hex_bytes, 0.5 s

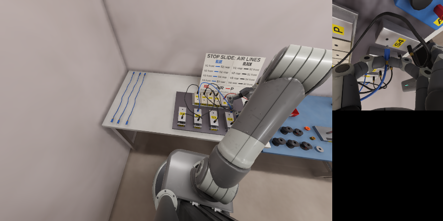R 439 620 401, -43 87 -24, 30 -11 -95, 5, tips 0 -17 159, 30 93 177, 0 11 161, -30 94 177. Base. Head 13 57. Camera 1545, 0 84 54, 100 0 0

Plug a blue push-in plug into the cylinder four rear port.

8347FB85A81D7C9814FFF800800800800800800800800800800800800800800800800800
